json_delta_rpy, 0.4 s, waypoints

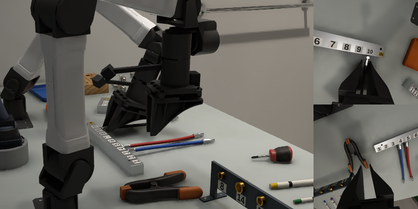R 266 -210 920, -2 0 -100, 8 100 0, 21. L 264 90 823, -37 11 -92, -11 98 16, 19. Camera -98 -1124 1278, 36 88 -30, 93 -37 2

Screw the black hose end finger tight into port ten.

{"right": {"position": {"x": -0.1, "y": -0.2, "z": -0.1}}, "left": {"position": {"x": -1.4, "y": 2.8, "z": -0.4}, "rotation": {"roll": -5.1, "pitch": 0.3, "yaw": -0.2}, "grip": 0.00}}
